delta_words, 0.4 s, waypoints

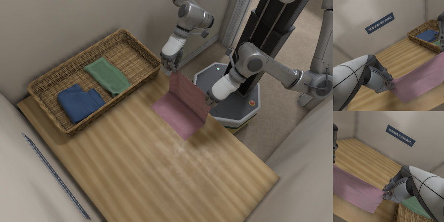R 78 868 652, 9 99 -10, -72 0 -69, 0, tips 17 42 136, 27 54 136, 6 51 135, -11 51 132. L 222 867 505, -10 99 9, 72 1 69, 0, tips 17 -40 136, 24 -54 136, 6 -52 136, -11 -51 131. Base. Camera 1089, 5 89 46, 100 -6 0

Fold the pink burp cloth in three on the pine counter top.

R right 23 up 2 away 22 tipaway 0 open 1t503523492i495488495m500495497 L right 22 up 2 away 23 tipaway 0t503478492i498512495m500507496r500499500 B500500500
